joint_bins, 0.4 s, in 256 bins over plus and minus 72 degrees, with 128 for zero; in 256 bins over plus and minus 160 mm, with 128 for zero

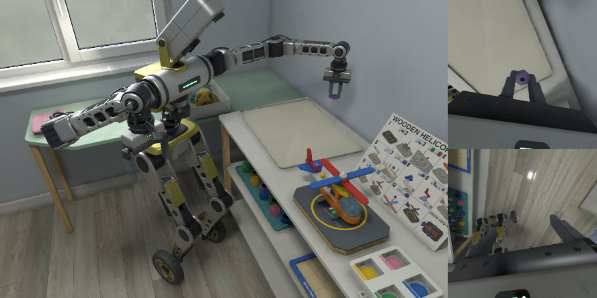R joints 133 82 -104 110 106 -114 31, 330 -399 339, 0 0 -100, 0 -100 0, 110. L joints 100 64 -98 56 93 -93 94, 477 545 220, 1 0 -100, 97 22 1, 25. Torso joints 394. Base. Camera 1003 -854 917, -54 63 -57, 78 63 -4

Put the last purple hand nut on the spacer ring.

128 128 128 128 128 128 128 255 128 128 128 128 128 128 128 0 128 128 128 108
